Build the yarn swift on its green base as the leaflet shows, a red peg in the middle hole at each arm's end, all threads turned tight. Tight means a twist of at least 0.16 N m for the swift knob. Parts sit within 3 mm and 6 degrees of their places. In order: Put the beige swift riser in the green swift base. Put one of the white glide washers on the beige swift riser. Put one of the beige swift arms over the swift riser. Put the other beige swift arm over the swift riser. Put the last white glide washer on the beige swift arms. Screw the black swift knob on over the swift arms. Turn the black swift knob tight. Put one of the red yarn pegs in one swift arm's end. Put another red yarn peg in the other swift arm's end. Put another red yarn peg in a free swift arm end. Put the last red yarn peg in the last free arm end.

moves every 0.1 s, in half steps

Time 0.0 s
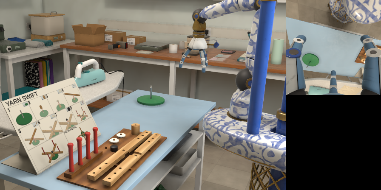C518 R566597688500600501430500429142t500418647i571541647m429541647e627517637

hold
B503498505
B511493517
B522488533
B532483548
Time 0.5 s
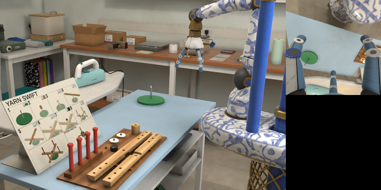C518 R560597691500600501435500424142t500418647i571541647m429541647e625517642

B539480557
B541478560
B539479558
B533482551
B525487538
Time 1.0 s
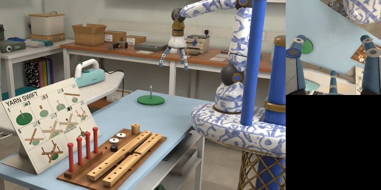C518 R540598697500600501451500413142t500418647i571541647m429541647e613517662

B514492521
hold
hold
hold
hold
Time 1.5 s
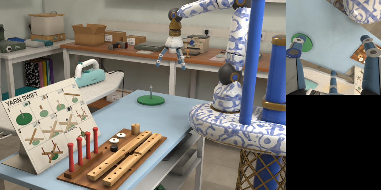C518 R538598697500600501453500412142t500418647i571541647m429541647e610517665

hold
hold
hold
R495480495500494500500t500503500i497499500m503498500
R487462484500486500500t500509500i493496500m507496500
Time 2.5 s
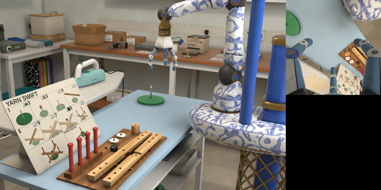C518 R522597677500600501482501402112t500435647i555532647m445532647e601516662

R426560406498462500500t500505500i491495500m509495500
R429566408498462502500t500506500i491495500m509495500
R431570412498462502500t500507500i491494500m509494500
R434574413500460502500t500508500i490494500m510494500
R434580417500460502500t500508500i490494500m510494500
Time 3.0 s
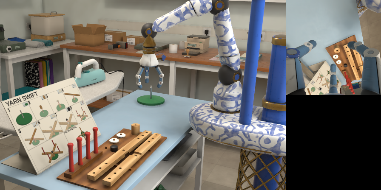C518 R503615654501600501518501402084t500445647i541524647m459524647e579519652

R439586423498462502500t500508500i490494500m510494500e421532450
R444590430498464502500t500508500i495498500m505498500
R457586446499468504500t500509500i495497500m505497500
R470576464499472504500t500512500
R483560482498480502500t500502500i495497499m505497499
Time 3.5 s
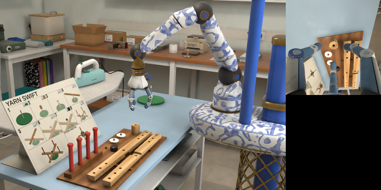C518 R492636639501600500545500411062t500459647i533519647m467519647e560528641

R493544491498486502500t500507498i489494497m511494497
R498524498t500503500i500500499m500500499
Rt500504500
R500500500500500500500i505503501m495503501
hold
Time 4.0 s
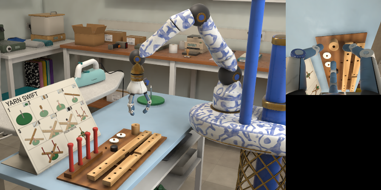C518 R491641639500600500549500413057t500463647i531518646m469518646e557531641

hold
R497514494
R494530489
R494546485
R496554488
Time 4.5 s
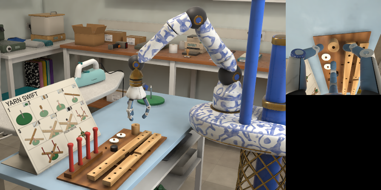C518 R490648636500600500549500413058t500463647i532518646m468518646e553533639

R497556492e473526482
R498554498
R500544500
R502530500
R502514500500500502500
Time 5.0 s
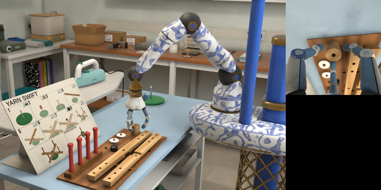C518 R490659635500600500549499413058t500463647i532518646m468518646e547539636

hold
R500500502
hold
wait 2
Rt500505500i496498500m504498500
hold
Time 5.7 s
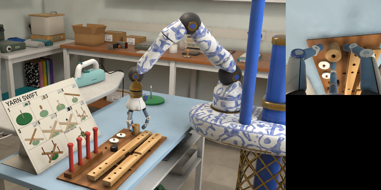C518 R490659636500600500549500413057t500464647i531518646m469518646e547539636

Rt500505500
Rt500505500i496498500m504498500
Rt500505500i496498500m504498500
Rt500505500
Rt500505500i497498500m503498500
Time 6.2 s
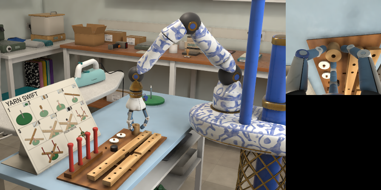C518 R490659636500600500549500413042t500472647i525515646m475515646e547539636

Rt500505500i497498500m503498500
Rt500505500i497498500m503498500
Rt500505500i497498501m503498501
Rt500502499i499499500m501499500
Rt500507497i492495497m508495497
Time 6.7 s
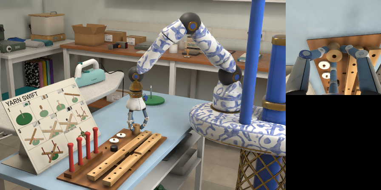C518 R490659636500600500549500413035t500477647i523514647m477513647e547539636

Rt500512494i484491492m515491492
Rt500515493i480488490m519489490
Rm518490491
Rm517491492
hold
hold
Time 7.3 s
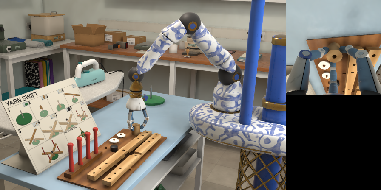C518 R490659636500600500549500413032t500478646i522513646m479512646e547539636

R500480500
R500462502500502500500
R502446516500508500500
R503438534500512498500
R506432564500516498500
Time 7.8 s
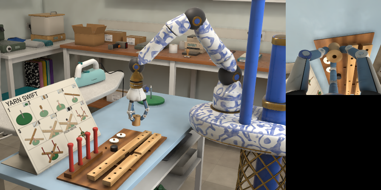C518 R490647640500600500544500410032t500478646i522513646m479512646e552534639

R510432588500520498500
R513436605502522498500i481489490m518492492e530472536
R514442613502524498500e526478534
R512448617502524498500e520484537
R513452621500524498500e514488538
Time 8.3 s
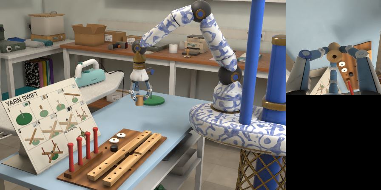C518 R494632669501600500524500403032t500478646i522513646m479512646e560527649

R513456621500524500500
R515458623502524500500
R513462623502522498500
R514464625502522498500
R514468625502524498500
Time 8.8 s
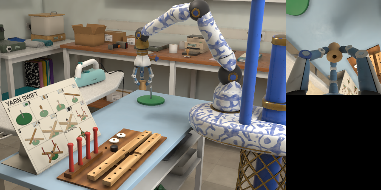C518 R498622702502600500503500400032t500478646i522513646m479512646e560527660

R516468627502524500500e476518538
R514472627502524500500
R514474627502522500500
R514478627502522498500
R514484627502524498500
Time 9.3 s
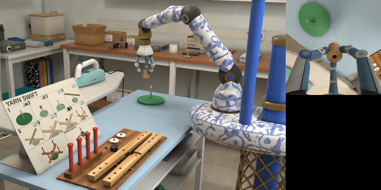C518 R502615735503600499482500402032t500478646i522513646m479512646e553533673

R514492625502524500500
R513500619502522500500e471552573
R512514603502518500500e474554567
R509528580502514500500
R506534550502512502500t500513495m518493492
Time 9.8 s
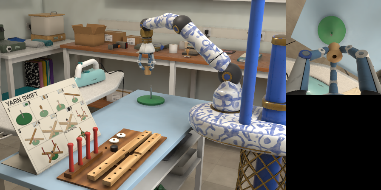C518 R506618762504600499465501406032t500478646i522513646m479513646e546547692

R504530524502508502500
R501518508
R500506502500502500500
hold
hold
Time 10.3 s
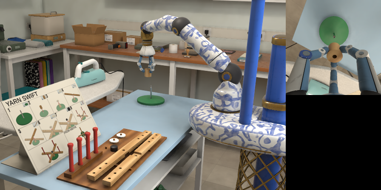C518 R506621764504600499462501407032t500479646i523513646m480513646e545550695

R512514500500500502500
R525528502
R527538502500500502500
R521542503500500502500
R514542502500500502500
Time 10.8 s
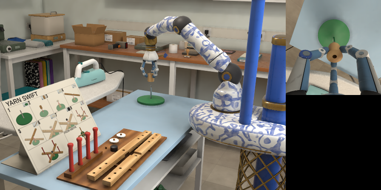C518 R511630764502600499462500407032t500479646i523513646m480513646e546548694

R508538501
R502528500
R500522500
R500518500
R500516500t501512495i479490490m517491492
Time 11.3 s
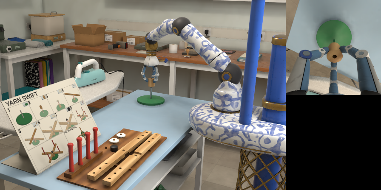C518 R512637764502600499462500407032t500479646i523513646m480513646e546550695

hold
hold
hold
R500502498t501512495i479489489m517492492
R500504498e493504495
R500508498
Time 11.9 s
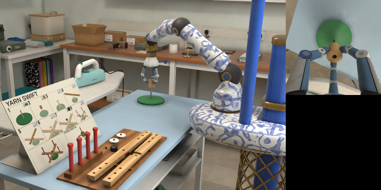C518 R511638764502600499462500407032t500479646i522513646m479513646e545550695

R500512498
R500518500
R500526500
R500538500
R500548500
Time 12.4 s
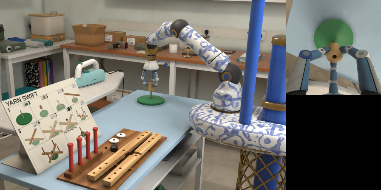C518 R511645764502600499462500407032t500479646i522513646m479513646e543553696

R500552500
R502550500
R502542500
R500530500
R500516500
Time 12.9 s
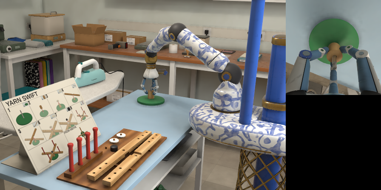C518 R511656764502600499462500407032t500479646i522513646m479513646e541557698

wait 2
Rt500506498i489494496m509496497
Rt500501500i499500500m501500500
Rt500499500i501500500m499500500
Rt500498500i501501500m499501500
R500502500t500498500i501501500m499501500
Rt500497500i502501500m498501500
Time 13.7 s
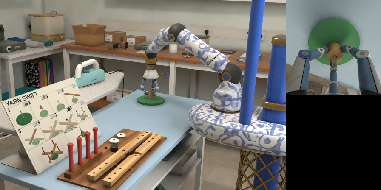C518 R511657764502600499462500407037t500476647i525515647m477514646e541558698

Rt500490500i508504500m492505500
Rt500489500i508504500m491505500
Ri505503500m494503500
Ri501500500
hold
Rt500499500
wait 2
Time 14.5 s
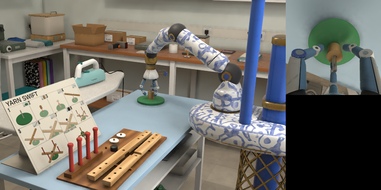C518 R511657764502600499462500407056t500464647i531518647m469518646e541558698

R500478500
R500456500e504482487
R500438500e508476485
R499432496e512474484
R495430479500498500500
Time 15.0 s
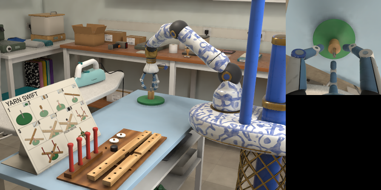C518 R511646764501600499462500407056t500464647i531518647m469518646e543553696

R489432457500496500500
R480444424500494500500
R474460397498494500500
R469476381498494500500
R469486377498494498500e510462423
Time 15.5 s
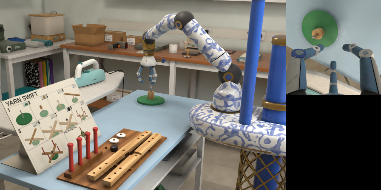C518 R506633743501600500467500406056t500464647i531518647m469518646e547540680

R466492376500494498500e509470426
R466498374500492500500e513474431
R468502375498492500500e515478439
R468502375498494500500e513484443
R466506376498494500500e512488446
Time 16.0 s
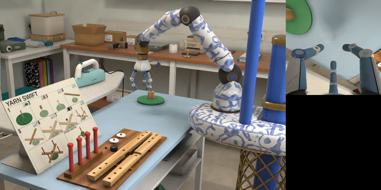C518 R497632710501600500472500404056t500464647i531518647m469518646e551533662

R468508375498492500500
R468510377500492500500
R468512377500494500500
R467516378498494500500
R467518378498492500500e492512449
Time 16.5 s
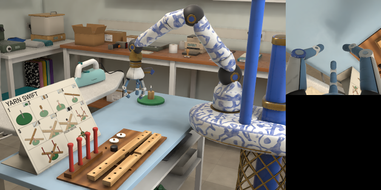C518 R488635678500600500478500402056t500464647i531518647m469518646e552532649

R468518377498492500500e490516447
R468522377500492500500e490520449
R469526379500494500500e486526450
R469530379498494502500e484530448
R469536383498494502500
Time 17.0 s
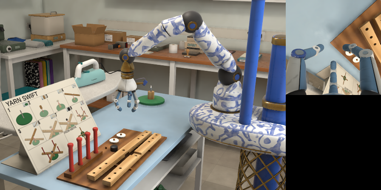C518 R479642646501600500485501401056t500464647i531518647m469518646e548538635

R473542393498492502500
R478548412
R483548434498494502500
R488544463
R495536483500498500500
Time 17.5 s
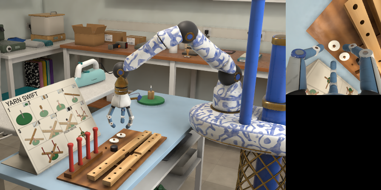C518 R473654625500600500490500401056t500464647i531518647m469518646e543548626

R499520494
hold
hold
hold
R499518504
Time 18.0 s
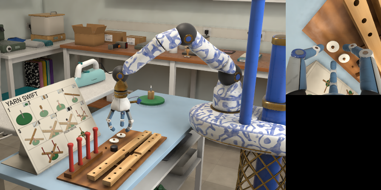C518 R473656624500600500490500401056t500464647i531518647m469518646e542550626

R499536504
R501542504
R500534502e491518491
R500520502
hold
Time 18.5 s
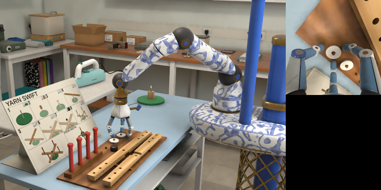C518 R473665625500600500490500401056t500464647i531518647m469518646e539554625

hold
hold
Rt500503500i497499500m502499500
Rt500505500i495497500m504498500
Rt500505500
Rt500505500i496497500m503498500
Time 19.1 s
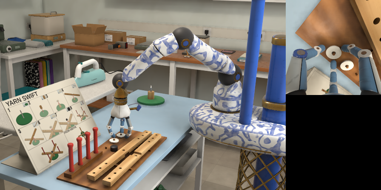C518 R473665625500600500490500401048t500468647i527516647m472517646e539554625

Rt500505500i495497500m503498500
Rt500505500m503498500
Rt500505500i495498500m503498500
Rt500505500i495497500m503498500
Rt500499500i499500500m503498501
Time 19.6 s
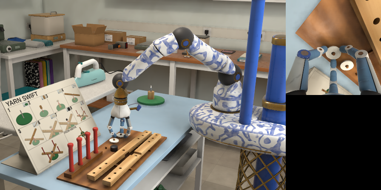C518 R473665625500600500490500401038t500474647i523513647m476514646e539554625

Rt500501499i498498499m500499500
Rt500506498i493495497m505497498
Rt500511496i487492494m510494495
Rt500513495i484491493m513493494
Ri485491493
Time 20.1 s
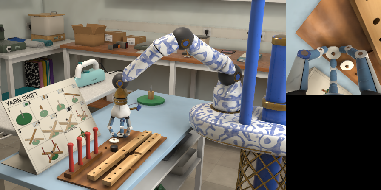C518 R473665625500600500490500401035t500475646i521513647m478513646e539554625

R500500500
Rt500508498i491493496m507495498
hold
R500498500
R500482500
R501464504
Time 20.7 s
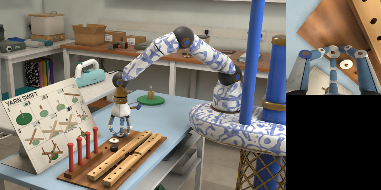C518 R473662625500600500490500401027t500480645i520511646m481511645e539553625

R505448517500502500500t500505498i489494496m507496497
R510442537500504500500t500507497i489493495m506497497
R516438562500506500500t500506498i492496497m507496497
R522438588502508500500t500496503i505503504m496503504
R517458570t500497504i504503506m496502505
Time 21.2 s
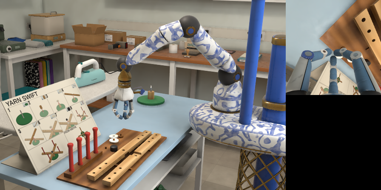C518 R477647640499600501485500401013t500484645i510506644m486508644e545542632

R507484531t500498503i504502505m497502504
R501498504t500503501i498499501m502499501
R500500500t500505500i495497500m504498500
Rt500505500i495497500m504498500
Rt500505500i496497500m504498500
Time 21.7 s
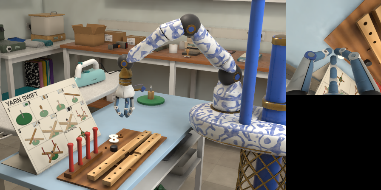C518 R477646641500600501485501401009t500488647i509505647m487507647e546541634

Rt500505500i495497500m504498500
Rt500505500i495497500m504497500
Rt500504500m504498500
Rt500495503i505503503m495503503
Rt500473507i523513506m474515507
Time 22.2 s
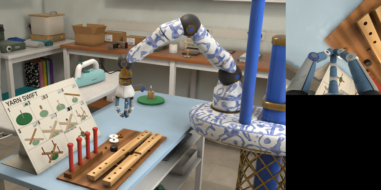C518 R477646641500600501485501401006t500489649i508505649m489507648e546541634

Rt500445504i547527504m456525505
Rt500438498i552530500m454527500
Rt500459495i546526493m458524493
Rt500476494i527515493
Rt500488496i514508494
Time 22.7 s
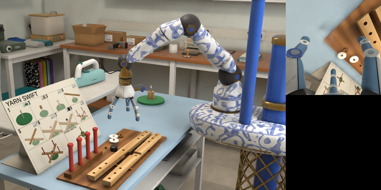C518 R477646641500600501485501401139t500423649i567539648m432539648e546541634

hold
Rt500495498
hold
R498498498t500506500i497498500m502499500
R490496485500502500500t500514500i492496500m507496500
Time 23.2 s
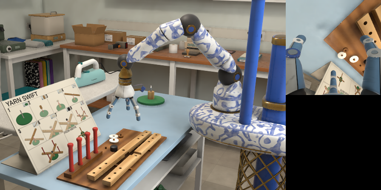C518 R477646641500600501485501401142t500420647i569540647m430540647e546541634

R477498471498506500500i489494500m510494500
R463516455498510500500t500510500i490494500m510494500
R455538446500512500500t500506500i490494500m509495500
R457552444500512500500t500505500i490494500m510495500
R462554451498510502500t500505500i490494500m510495500
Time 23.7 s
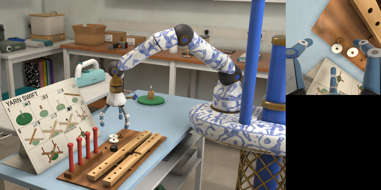C518 R467654629501600501476501403110t500435647i553530647m446532647e539551628

R475546468498508502500t500506500i490494500m510494500
R485536482498506502500t500507500i490494500m510494500
R495520493t500508500i490494500m510494500
Rt500508500i490494496m510494499
Rt500508500i490494492m510494494
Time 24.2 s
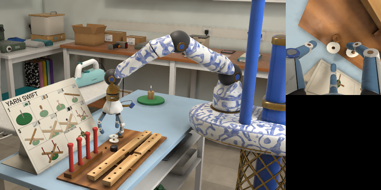C518 R464660626500600500472500404080t500446647i538522645m460523646e535558626

Rt500508500i489494488m510494490
Rt500508500i495498494m510494488
R500500500t500511494i496498494m504498494
Rt500512491m503498496
Rt500511488m501499498
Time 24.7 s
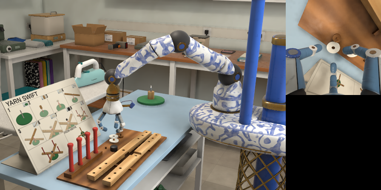C518 R464660625500600500472500404054t500462640i528517634m471517635e535558626

Rt500508495i497498498m503498497
Rt500503502i495497498m505497497
Rt500499501i500500499m499500500
Rt500501497i501500500m499501500
Rt500501495i503501501m497502501
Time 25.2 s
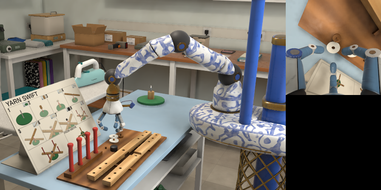C518 R464660625500600500472500404048t500467636i527515632m473516633e535558626

R500504500
R502520502
R502534502t500500499e493518491
R502534502
R502528500
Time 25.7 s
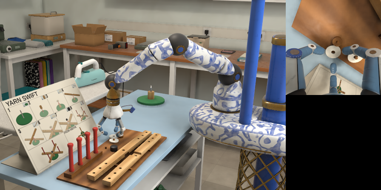C518 R464666625500600500472500404049t500467633i528516633m472516633e534560625

R502520502
R500516502
R500510500
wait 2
Ri499501500m501500499
Rt500505500i495498501m505497500
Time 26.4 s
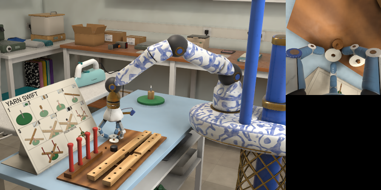C518 R464669626500600499472499404048t500468633i528515632m472516633e533562625

Ri496498500
Ri496498500
Ri496498500m505497500
Rt500506500m505497500
Ri496498501m505497500
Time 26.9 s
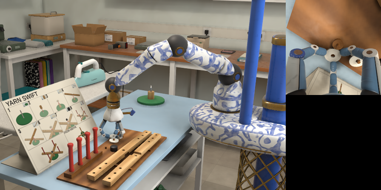C518 R464669626500600500472500404036t500474633i522513633m478513633e533562625

Rt500500499i499500500m501499499
Rt500501498i496498498m504497497
Rt500502497i495497497m505496496
Rm505497497
hold
Ri496498498
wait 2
